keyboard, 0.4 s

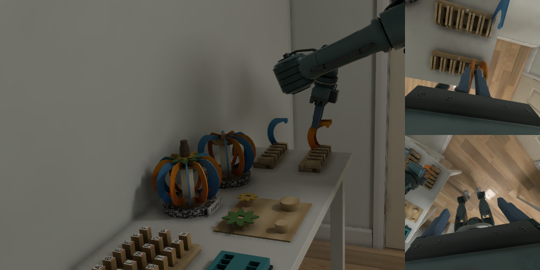R 601 112 1470, 0 100 0, 89 0 46, 110. L 319 405 1466, -19 98 9, 43 0 90, 13. Base. Camera 518, -2 27 96, 100 8 0

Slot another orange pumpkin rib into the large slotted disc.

L> f1 x13
